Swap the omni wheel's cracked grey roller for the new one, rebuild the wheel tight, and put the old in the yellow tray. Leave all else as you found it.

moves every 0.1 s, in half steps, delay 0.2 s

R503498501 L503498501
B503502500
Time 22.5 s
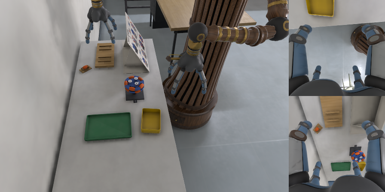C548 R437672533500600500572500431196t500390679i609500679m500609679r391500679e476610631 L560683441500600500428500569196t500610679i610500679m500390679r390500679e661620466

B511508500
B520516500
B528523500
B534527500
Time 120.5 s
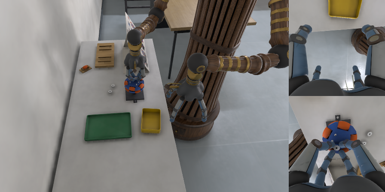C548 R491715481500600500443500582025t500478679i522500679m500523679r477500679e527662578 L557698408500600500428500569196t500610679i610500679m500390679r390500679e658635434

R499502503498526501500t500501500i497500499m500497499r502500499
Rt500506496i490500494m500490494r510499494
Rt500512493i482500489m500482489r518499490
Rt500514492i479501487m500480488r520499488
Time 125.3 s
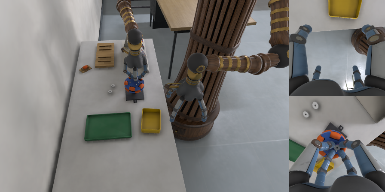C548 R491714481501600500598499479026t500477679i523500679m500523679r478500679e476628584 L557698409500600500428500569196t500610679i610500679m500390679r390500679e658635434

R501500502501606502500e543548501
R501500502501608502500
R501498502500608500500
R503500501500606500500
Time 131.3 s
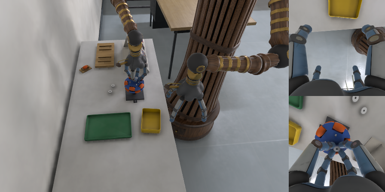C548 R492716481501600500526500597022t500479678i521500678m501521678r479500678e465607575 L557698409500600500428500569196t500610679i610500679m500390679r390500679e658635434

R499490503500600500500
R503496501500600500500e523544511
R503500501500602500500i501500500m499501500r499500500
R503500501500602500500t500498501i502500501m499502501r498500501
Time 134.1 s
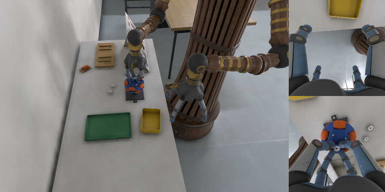C548 R492715481500600499454501589022t500480679i520500680m500521679r479500679e528663578 L557698408500600500428500569196t500610679i610500679m500390679r390500679e658635434

Rt500506496i488500493m500491494r509500494
R501500502500500500500t500512492i481500488m500483489r517500489
Rt500511494i483500490m500485491r516500491
Rt500508495i486500492m500488493r513500493
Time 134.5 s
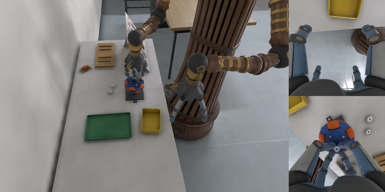C548 R492716481500600500465500594017t500482678i518500678m500519677r481500678e528663577 L557698408500600500428500569196t500610679i610500679m500390679r390500679e658635434

R501498504498486501500m500488494
R499498503500450500500
R499496503500416500500t500510495i484500491m501486493r515500492e472490504
R501498502500402500500t500511494i482499489m501484491r517500490
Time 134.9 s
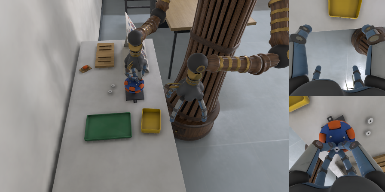C548 R492716481500600500449500586017t500482677i518501678m499519677r481499678e528662578 L557698408500600500428500569196t500610679i610500679m500390679r390500679e658635434

R501498504500398500500t500513493i480499488m502482489r519501489
R500496504500398500500e462488508
R499498503500398500500
R499498503500396500500e452480509
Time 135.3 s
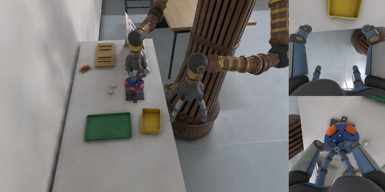C548 R492716481499600500403499525017t500482677i517501678m499518677r481499677e522661580 L557698408500600500428500569196t500610679i610500679m500390679r390500679e658635434

R499496503500394500500
R499496503500392500500
R499496503502392499500e438470506
R499498503502392499500
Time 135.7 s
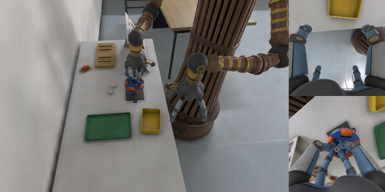C548 R492716481499600499416499446017t500482678i517501678m499518677r481499677e513657583 L557698408500600500428500569196t500610679i610500679m500390679r390500679e658635434

R499498503499392498500e436462505
R499496503499394498500
R499496503500394500500
R498498501500392500500i480498488m503483490r519502489e434448495
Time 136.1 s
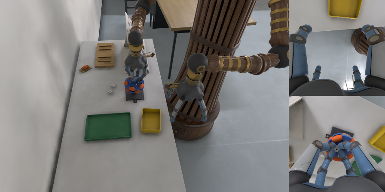C548 R492716481499600500484499401016t500482677i517501678m499518677r481499677e499649586 L557698408500600500428500569196t500610679i610500679m500390679r390500679e658635434

R498498501500392500500
R498496501500392500500
R498498501500392500500
R498498501500394500500
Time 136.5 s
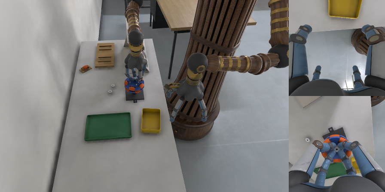C548 R492716481499600500563500422017t500482677i517500678m500518677r482500677e486638586 L557698409500600500428500569196t500610679i610500679m500390679r390500679e658635434

R498496501502394499500e449440478
R500498500502394499500
R500498500499396498500
R500496500499398498500
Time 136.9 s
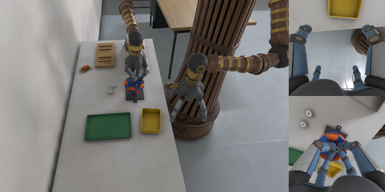C548 R492716481499600500600501494016t500482677i517500678m500518677r481500677e475626582 L557698408500600500428500569196t500610679i610500679m500390679r390500679e658635434

R500498500500398500500
R500498500500398500500e471446472
R500498500500398500500
R501498502500408500500t500506497i490499495m501491496r510500495
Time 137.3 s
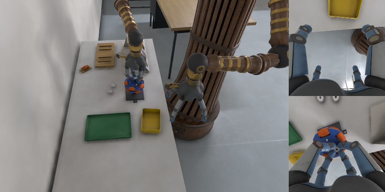C548 R492716481499600500580500559016t500482677i517500678m500518677r481500677e470618579 L557698409500600500428500569196t500610679i610500679m500390679r390500679e658635434

R501498502499428498500t500499500i499500500m500499500r501500500
R501498502499454498500i501500500m500501500r499500500
Rt500499500i502500500m501502500r499501500
Rr499501499
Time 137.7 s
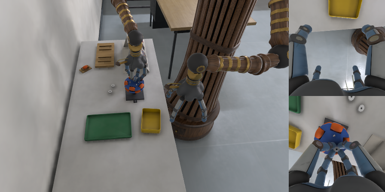C548 R491716481500600500527500596020t500480678i518501679m499519678r480499678e464607575 L557698408500600500428500569196t500610679i610500679m500390679r390500679e658636434

R502498499500500500500t500500499r500501499
hold
Rm500499499
R501498502
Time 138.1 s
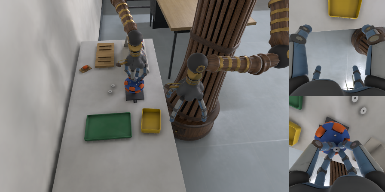C548 R491716481500600500526500597022t500480677i520501678m500521678r479500678e465607575 L557698409500600500428500569196t500610679i610500679m500390679r390500679e658636434

R501498502498508501500m500499500
R501492502498542501500
R501486502500580500500
R503490501500596500500e518536513
R503496501500598500500
